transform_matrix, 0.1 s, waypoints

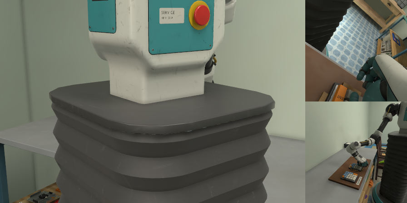R 416 -242 45, -1 5 -100, -32 95 6, 14, tips 17 27 106, 17 68 108, 7 43 74, -10 40 66, -21 40 59. Base. Camera -595 426 485, 78 -58 -22, -60 -80 -1
matrix: -0.947 -0.320 -0.015 0.416 -0.320 0.946 0.054 -0.242 -0.003 0.056 -0.998 0.045; gripper: 0.014; thumb: 0.017 0.027 0.106; index: 0.017 0.068 0.108; middle: 0.007 0.043 0.074; ring: -0.010 0.040 0.066; little: -0.021 0.040 0.059
base: 0.000 0.000 0.000

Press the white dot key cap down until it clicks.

matrix: -0.947 -0.319 -0.017 0.415 -0.320 0.946 0.056 -0.240 -0.001 0.059 -0.998 0.034; gripper: 0.015; thumb: 0.017 0.025 0.107; middle: 0.007 0.043 0.073
